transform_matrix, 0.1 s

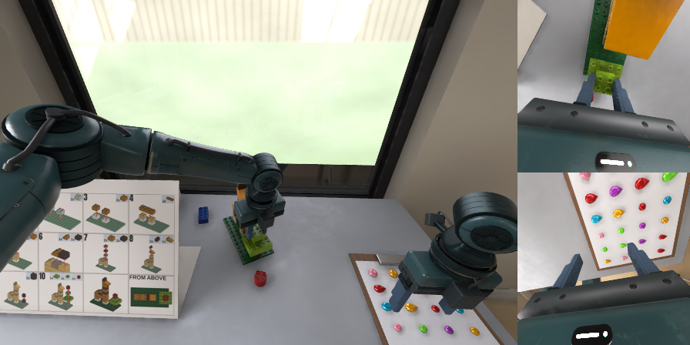R 334 -284 850, 1 -1 -100, 0 -100 1, 80. L 511 27 836, 18 9 -98, 47 -88 0, 30. Base. Camera 119 4 1253, 85 4 -52, 4 -100 0
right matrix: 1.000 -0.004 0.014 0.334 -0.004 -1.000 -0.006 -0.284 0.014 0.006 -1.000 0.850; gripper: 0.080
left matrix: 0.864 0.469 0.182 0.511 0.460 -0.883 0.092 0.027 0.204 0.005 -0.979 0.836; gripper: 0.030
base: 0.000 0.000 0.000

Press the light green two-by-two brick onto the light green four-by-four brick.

right matrix: 1.000 -0.005 0.014 0.334 -0.004 -1.000 -0.006 -0.284 0.014 0.006 -1.000 0.849
left matrix: 0.864 0.468 0.184 0.511 0.459 -0.884 0.091 0.027 0.205 0.006 -0.979 0.830; gripper: 0.001
